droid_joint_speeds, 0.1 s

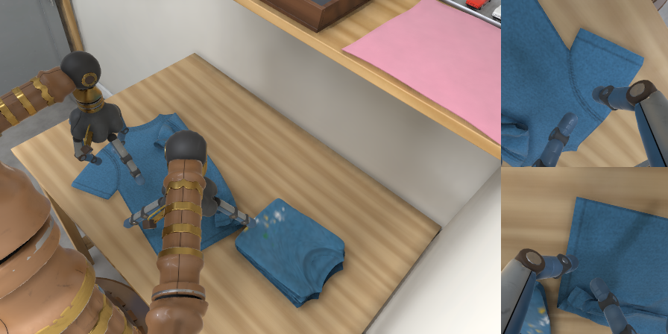R joints 86 30 -130 116 23 -95 0, 406 -134 881, 0 0 -100, 64 77 0, 29, tips 0 -25 179, 146 0 157, 0 24 179, -146 0 157. L joints 9 -22 -13 121 -5 -99 8, 371 193 879, 0 0 -100, -100 -10 0, 35, tips 0 28 179, 146 0 157, 0 -27 179, -146 0 158. Torso joints 589. Base. Camera 118 -548 1756, 47 41 -78, 73 -68 8

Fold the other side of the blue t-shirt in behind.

[0.05, 0.15, -0.23, 0.12, -0.02, 0.14, 0.90, 0.85, 0.000, 0.000, 0.000, 0.000, 0.000, 0.000, 0.000, 0.000, 0.000, 0.000, 0.000, 0.000, 0.01, -0.14, 0.02, 0.04, -0.03, 0.11, 0.05, 0.82, 0.000, 0.000, 0.000, 0.000, 0.000, 0.000, 0.000, 0.000, 0.000, 0.000, 0.000, 0.000, 0.004, 0.000, 0.000, 0.00]
